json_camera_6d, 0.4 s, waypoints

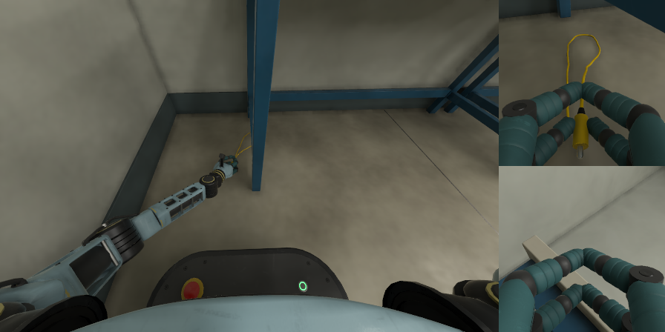R 159 -269 101, -62 -76 -19, 71 -44 -55, 0, tips 19 -4 129, 19 6 130, -19 5 130, -19 -5 130. L -85 -25 809, 31 -46 83, 94 26 -21, 0, tips 19 5 131, 19 -6 131, -19 -13 132, -19 12 132. Base. Head -2 52. Camera 701, 0 -61 -79
{"right": {"position": [0.159, -0.269, 0.101], "rotation": [-0.334, 0.474, -0.815, 0.709, -0.444, -0.548], "gripper": 0.000, "thumb": [0.019, -0.004, 0.129], "index": [0.019, 0.006, 0.130], "middle": [-0.019, 0.005, 0.130], "ring": [-0.019, -0.005, 0.130]}, "left": {"position": [-0.085, -0.025, 0.809], "rotation": [0.121, -0.850, -0.512, 0.944, 0.258, -0.205], "gripper": 0.000, "thumb": [0.019, 0.005, 0.131], "index": [0.019, -0.006, 0.131], "middle": [-0.019, -0.013, 0.132], "ring": [-0.019, 0.012, 0.132]}, "base": [0.000, 0.000, 0.000], "head": [-0.036, 0.909]}

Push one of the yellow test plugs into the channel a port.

{"right": {"position": [0.158, -0.269, 0.101], "rotation": [-0.334, 0.474, -0.815, 0.709, -0.444, -0.548], "gripper": 0.000, "thumb": [0.019, 0.022, 0.111], "index": [0.019, -0.034, 0.097], "middle": [-0.019, -0.034, 0.096], "ring": [-0.019, 0.034, 0.096]}, "left": {"position": [-0.112, -0.072, 0.792], "rotation": [0.156, -0.864, -0.479, 0.925, 0.298, -0.237], "gripper": 0.000, "thumb": [0.019, -0.006, 0.125], "index": [0.019, 0.013, 0.122], "middle": [-0.019, 0.007, 0.122], "ring": [-0.019, -0.008, 0.122]}, "base": [0.000, 0.000, 0.000], "head": [-0.034, 0.909]}
